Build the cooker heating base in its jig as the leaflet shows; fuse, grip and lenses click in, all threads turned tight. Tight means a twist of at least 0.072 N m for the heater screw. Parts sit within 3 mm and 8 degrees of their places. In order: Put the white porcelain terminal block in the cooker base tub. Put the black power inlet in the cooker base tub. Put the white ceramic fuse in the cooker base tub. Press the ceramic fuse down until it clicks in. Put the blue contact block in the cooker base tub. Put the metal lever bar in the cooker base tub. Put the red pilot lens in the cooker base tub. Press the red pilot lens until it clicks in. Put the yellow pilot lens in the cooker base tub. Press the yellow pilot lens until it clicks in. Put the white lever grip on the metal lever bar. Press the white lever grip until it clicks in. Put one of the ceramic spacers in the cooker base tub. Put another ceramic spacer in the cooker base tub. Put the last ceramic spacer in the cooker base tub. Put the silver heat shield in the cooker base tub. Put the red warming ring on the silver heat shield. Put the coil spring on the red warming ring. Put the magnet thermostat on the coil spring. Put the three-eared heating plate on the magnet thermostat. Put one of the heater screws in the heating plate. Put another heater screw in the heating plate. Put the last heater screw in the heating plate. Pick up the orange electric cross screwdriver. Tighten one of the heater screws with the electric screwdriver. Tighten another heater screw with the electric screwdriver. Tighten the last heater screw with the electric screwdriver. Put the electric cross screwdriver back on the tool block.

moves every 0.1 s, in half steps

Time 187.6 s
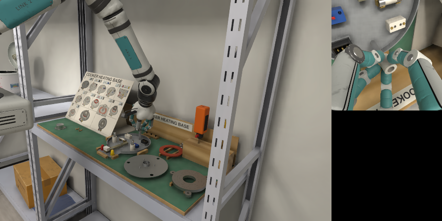C517 R481595485484586548523456587087t500481646i514495647m569595629r489513648l483495646e440460417

R500506496
R500506498
R500504498
R498504498
R498510498
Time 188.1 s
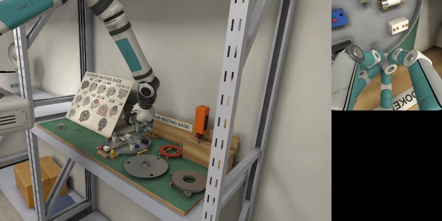C517 R481597485484586548523456587087t500481646i514495647m569595629r489513648l483495646e441461418

R498514498
R500518498
R500518498
R500516498
R500516498
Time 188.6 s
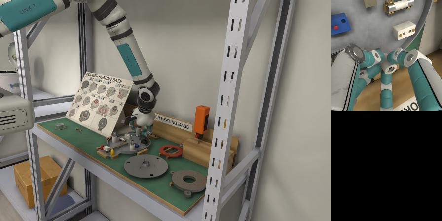C517 R481602485484586548523456587087t500481646i514495647m569595629r489513648l483495646e443465419

R498518498
R498518498
R500516498
R500516498
R498510498
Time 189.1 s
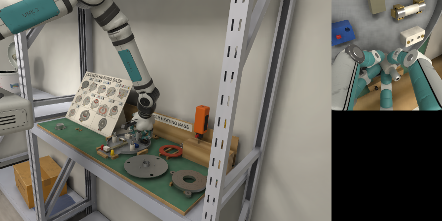C517 R481607485484586548523456587087t500481646i514495647m569595629r489513648l483495646e445468420

hold
hold
hold
Rt500501501i505498500r497504500
hold
Rr497504500
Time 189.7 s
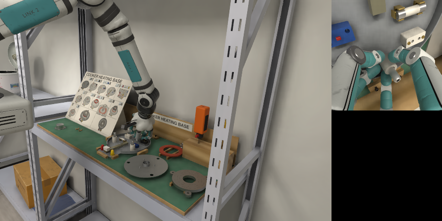C517 R481607485484586548523456587088t500482646i518494647m569595629r487516648l483495646e445468421

R500498498i505499499r498503500
Ri505499500r499501500
Ri503499500r500499500
Ri501499501
Ri500500501
hold
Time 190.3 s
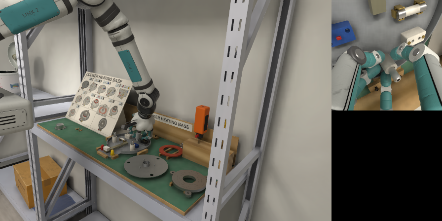C517 R481607485484586548523456587089t500482647i522492647m569595629r486516648l483495646e445468421

hold
hold
R498494498
R500488498
R500478498r500501500
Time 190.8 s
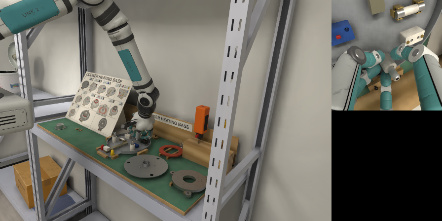C517 R481606485484586548523456587089t500482647i522492648m569595629r486516648l483495646e444468420

R502470496i501500499r500502499
R504464492r499503499
R508462490
R506474492r499502499
R502490496
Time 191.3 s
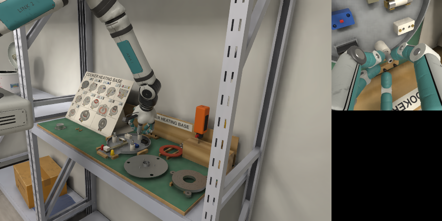C517 R482598483484586548523456587091t500482647i523492647m569595629r486519647l483495646e442463417

hold
hold
R498474498
R498456498
R498464498
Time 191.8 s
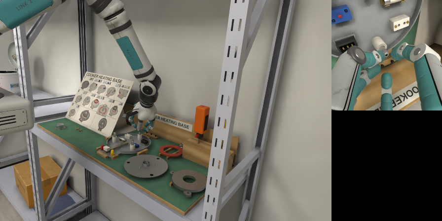C517 R482593483484586548523456587091t500482647i523492647m569595629r485519646l483495646e440460416

hold
hold
hold
R500498498i501500500m499499500l499500501
Rt500490503i513496504m497497503r495508503l487496505
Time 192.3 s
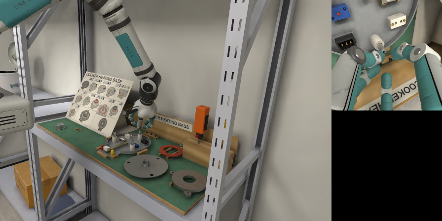C517 R482592483484586548523456587091t500482647i523492647m569595629r485519646l483494647e440459416

Rt500466507i544486505m493490509r482525506l458486507
Rt500446504i566478496m488484513r470542503l426476495
Rt500445497i568478484m487481514r469543497l427476484
Rt500460493r478531494l446482478
Rt500479494
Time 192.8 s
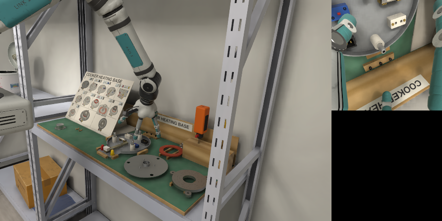C517 R482592483484586548523456587156t500417649i599468640m555576645r452566649l401468640e440459416

Ri510497492l486495489
Rt500498499i508497493m499499501r498502499l493498494
R500494496t500506500i507498494m498498501r500499500
R503468484496496496500t500511500m496495500r503496500
R505446468490490492500t500512500m494493500r505493500
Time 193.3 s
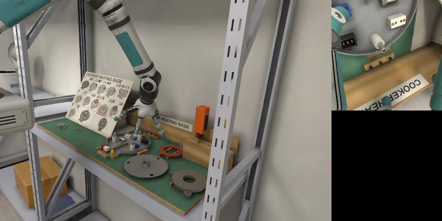C517 R483589482484587547522457588157t500416647i612464630m552571647r449570647l387463630e438457415

R511460432483484485500t500510500m494492500r506492500
R518492401477480481500t500507500m494492500r506492500
R523516387477478483500t500505500m494491500r506492500
R525528387477476485500t500504500m494491500r506492500
R525534389475476485500t500505500m494491500r506492500
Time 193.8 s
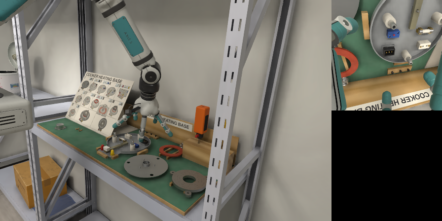C517 R488588457491596527499473596127t500428647i613464629m542557647r458558647l387463629e436451407

R523538389475478485500t500506500m493491500r506492500
R519538395477478487500t500507500m493491500r506492500
R518536403476480489500t500507500m493491500r506491500
R515530423478482491500t500507500m493491500r506491500
R511522442480484491500t500508500m493491500r507491500
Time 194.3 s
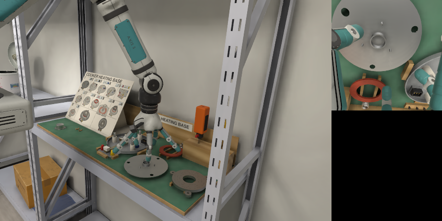C517 R493597431498600506478494597099t500438647i613464629m532544647r467545647l387463629e440452402

R503512470488490495500t500508500m493490500r507491500
R500504490496496498500t500508500m493490500r507491500
Rt500509500m493490500r507491500
Rt500510500m493491500r507490500
Rt500511500m493491500r507490500
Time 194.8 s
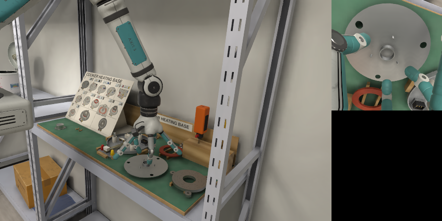C517 R494599427500600500474500596067t500452647i613464629m521530647r477532647l387463629e441453402

Rt500511499m497495499r507490499
Rt500511499m497495499r504494499
Rt500511500m497496500r503496500
Rt500511500m498497500r502498500
Rt500505498m496495498r505493497l501500500
